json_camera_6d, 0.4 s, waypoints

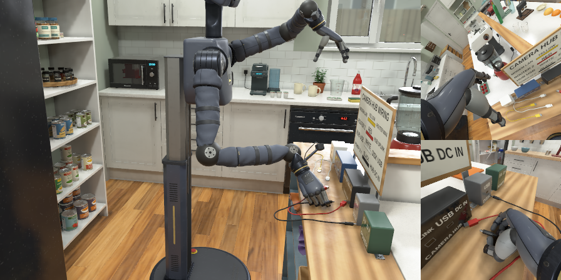R 418 231 1311, 52 81 26, 2 30 -95, 7, tips 18 31 106, 18 63 108, 7 43 74, -10 40 66, -22 40 59. L 494 -332 1499, -1 95 30, -99 -7 16, 96, tips 15 12 123, 21 -106 124, 4 -106 125, -13 -107 122, -28 -104 102. Base. Camera 607, 1 -95 -30
{"right": {"position": [0.418, 0.231, 1.311], "rotation": [0.852, -0.504, -0.142, 0.019, 0.300, -0.954], "gripper": 0.007, "thumb": [0.018, 0.031, 0.106], "index": [0.018, 0.063, 0.108], "middle": [0.007, 0.043, 0.074], "ring": [-0.010, 0.040, 0.066], "little": [-0.022, 0.040, 0.059]}, "left": {"position": [0.494, -0.332, 1.499], "rotation": [-0.171, 0.295, -0.940, -0.985, -0.065, 0.158], "gripper": 0.096, "thumb": [0.015, 0.012, 0.123], "index": [0.021, -0.106, 0.124], "middle": [0.004, -0.106, 0.125], "ring": [-0.013, -0.107, 0.122], "little": [-0.028, -0.104, 0.102]}, "base": [0.000, 0.000, 0.000]}

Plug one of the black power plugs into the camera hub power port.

{"right": {"position": [0.418, 0.233, 1.311], "rotation": [0.857, -0.494, -0.148, 0.009, 0.302, -0.953], "gripper": 0.001, "thumb": [0.018, 0.035, 0.106], "index": [0.018, 0.059, 0.108], "middle": [0.007, 0.043, 0.074], "ring": [-0.010, 0.039, 0.065], "little": [-0.022, 0.040, 0.059]}, "left": {"position": [0.494, -0.332, 1.499], "rotation": [-0.170, 0.296, -0.940, -0.985, -0.066, 0.158], "gripper": 0.096, "thumb": [0.015, 0.012, 0.123], "index": [0.021, -0.106, 0.124], "middle": [0.004, -0.106, 0.125], "ring": [-0.013, -0.107, 0.122], "little": [-0.028, -0.104, 0.102]}, "base": [0.000, 0.000, 0.000]}
